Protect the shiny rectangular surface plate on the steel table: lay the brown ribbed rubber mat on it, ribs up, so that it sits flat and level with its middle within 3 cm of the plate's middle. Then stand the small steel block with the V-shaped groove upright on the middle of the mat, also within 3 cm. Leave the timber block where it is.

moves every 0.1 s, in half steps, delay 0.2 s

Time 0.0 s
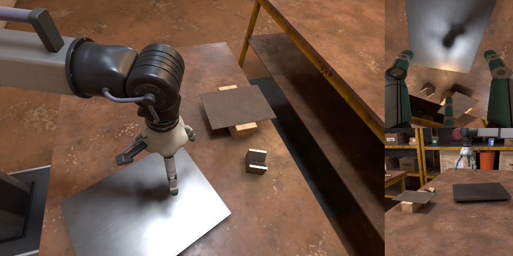C556 R487611301500600500474500597142t500418647i571541647m429541647e462549304

hold
R504500505500506497500t500504500i497498500m503498500
R509500511497512493500t500507500i494497500m506497500
R519498525494526484500t500510500i492495500m508495500
R530494541492542473500t500510500i491495500m509495500
R536490553497556463500t500509500i491495500m509495500
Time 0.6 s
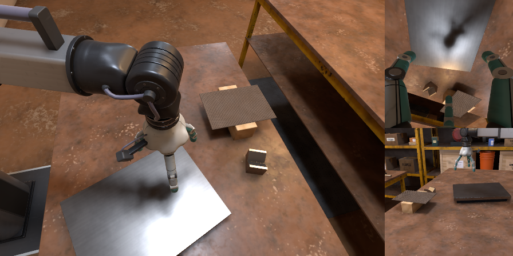C556 R489611304505600498483503598133t500425647i565537647m435537647e461549307

R540484560501560457500t500507500i491495500m509495500
R540478565508560454500t500505500i491495500m509495500
R538472571514558453500t500505500i491495500m509495500
R536466574519554452500t500506500i491495500m509495500
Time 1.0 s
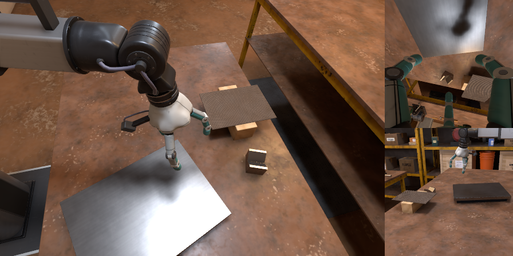C556 R497608315530595491523502597110t500436647i554531647m446531647e454549320

R531460578526552450500t500507500i491494500m509494500
R525454582533548450500t500508500i490494500m509494500
R520450585539544452500t500508500i490494500m510494500
R516446588545540454500t500508500i490494500m510494500
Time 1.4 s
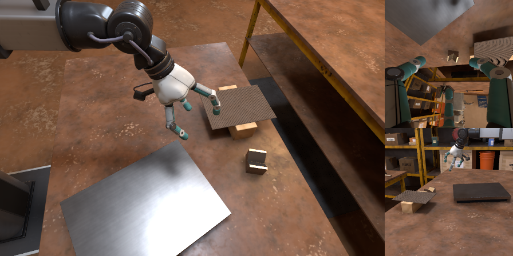C556 R504600331556582490553474581087t500444647i543524647m457524647e445549334

R510442593550536454500t500508500i490494500m510494500
R502436594556530456500t500508500i495497500m505497500
R495434597560524457500t500509500i495498500m505498500
R489434595561518462500t500510500
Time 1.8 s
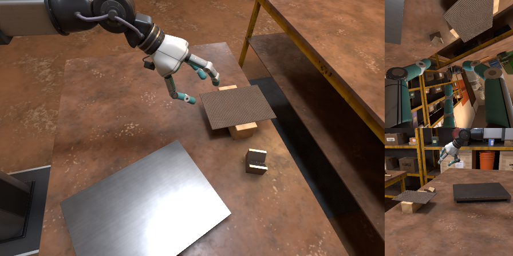C556 R507588349577563497556435551064t500454647i532518647m468518647e436549346

R483434593560512467500t500502499i497498499m503498499
R482444578553508474500t500507498i490494497m510494497
R485460553539504483500t500503500i500500499m500500499
R492478529521500491500t500502500i499499500m501499500
